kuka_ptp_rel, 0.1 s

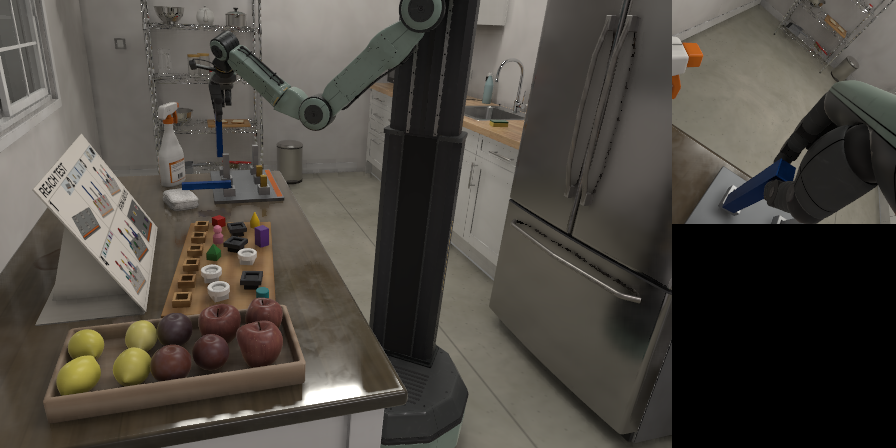R joints 80 38 89 -32 -103 45, 104 -664 1142, 1 0 -100, -75 -66 -1, 5, tips 19 38 148, 22 71 150, 8 54 76, -14 51 67. Torso joints 781. Base. Camera 1481 362 1462, -85 -36 -39, -40 91 4

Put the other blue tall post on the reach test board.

PTP_REL {A1 0.31, A2 -0.39, A3 -1.32, A4 -0.30, A5 0.96, A6 1.03}
GRIP(0.0)
